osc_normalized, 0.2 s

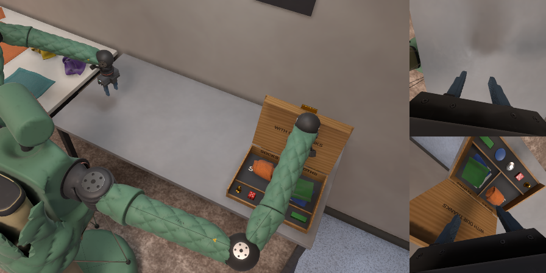R 612 -847 1137, 28 -1 -96, -74 63 -23, 81. L 690 155 962, 0 0 -100, 98 -18 0, 50. Base. Camera -353 -814 2258, 58 23 -78, 42 -91 4

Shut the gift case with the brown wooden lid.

[0.086, 0.015, 0.140, 0.059, 0.017, -0.191, -0.54, 0.000, 0.000, 0.000, 0.000, 0.000, 0.000, 0.09, 0.000, 0.000, 0.000]
